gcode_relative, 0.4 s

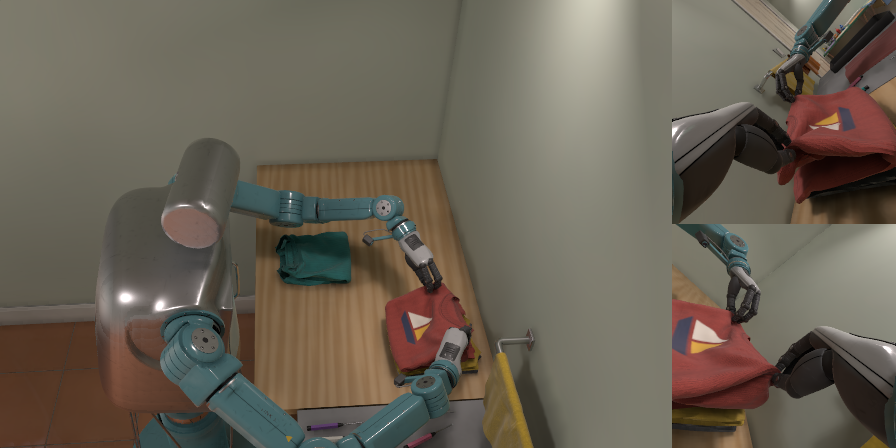R 661 -138 922, 46 46 -76, 40 66 64, 0, tips 16 43 122, 21 57 124, 5 57 123. L 636 58 904, 31 -40 -86, -31 82 -49, 0, tips 16 -42 122, 21 -57 125, 4 -56 124. Base. Camera 232 -998 2220, 11 70 -71, 99 -14 2

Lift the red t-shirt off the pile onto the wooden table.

T1 G91 G1 X-22.7 Y0.5 Z20.4 A-0.9 B-3.0 C2.7 S0.0
T2 G91 G1 X-17.7 Y0.4 Z16.5 A-0.1 B-3.7 C0.1 S0.0
